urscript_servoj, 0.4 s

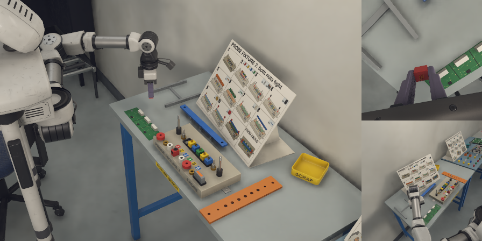R joints -85 105 79 113 73 94 -13, 634 192 76, 0 1 -100, -30 -95 -1, 23. Torso joints 536. Base. Camera 178 -1259 1097, 30 74 -61, 93 -37 0
servoj([-1.4780, 1.8276, 1.3827, 1.9717, 1.2689, 1.6402, -0.2260])
rq_move(202)
set_torso([0.536])
set_base([0.000, 0.000, 0.0000])

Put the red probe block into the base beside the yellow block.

servoj([-1.2918, 1.8770, 1.2986, 1.9925, 1.1801, 1.6804, -0.1308])
rq_move(255)
set_base([0.000, 0.000, 0.0001])
